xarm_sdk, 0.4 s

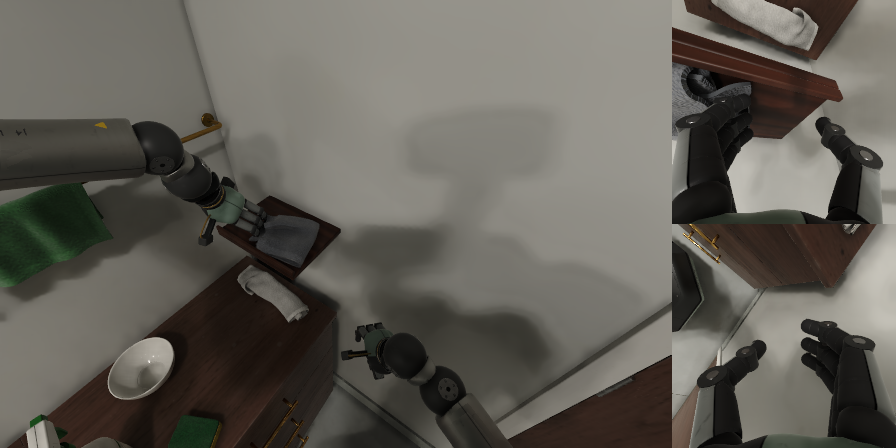R 435 -141 89, 45 10 -89, 89 3 46, 40, tips 0 -30 145, 23 28 146, 0 28 147, -23 28 146. L 685 152 354, 49 -14 -86, 42 90 9, 74, tips 0 47 145, 23 -45 146, 0 -45 147, -23 -45 147. Base. Head -8 42. Camera 137 -12 809, 73 -10 -67, -14 -99 0
right.set_servo_cartesian([434.5, -141.3, 88.8, 152.8, -4.6, 94.1])
right.set_gripper_position(271)
right.move_thumb(0.0, -30.2, 144.9)
right.move_index(23.0, 27.9, 146.5)
right.move_middle(0.0, 27.7, 146.6)
right.move_ring(-23.0, 28.0, 146.4)
left.set_servo_cartesian([685.4, 152.1, 354.0, 173.9, 29.9, 152.2])
left.set_gripper_position(501)
left.move_thumb(0.0, 47.1, 145.1)
left.move_index(23.0, -45.1, 146.4)
left.move_middle(0.0, -44.9, 146.6)
left.move_ring(-23.0, -45.0, 146.8)
base.move(0.0, 0.0, 0.0)
head.move(-8.0, 41.9)

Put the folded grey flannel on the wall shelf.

right.set_servo_cartesian([434.6, -141.4, 88.8, 152.8, -4.6, 94.1])
right.set_gripper_position(273)
right.move_thumb(0.0, -29.2, 144.4)
right.move_index(23.0, 28.0, 146.2)
right.move_middle(0.0, 28.3, 146.7)
right.move_ring(-23.0, 27.7, 147.1)
left.set_servo_cartesian([690.2, 157.7, 377.0, 173.6, 29.8, 151.9])
left.set_gripper_position(325)
left.move_thumb(0.0, 33.4, 145.2)
left.move_index(23.0, -32.1, 146.4)
left.move_middle(0.0, -32.7, 146.6)
left.move_ring(-23.0, -33.1, 146.8)
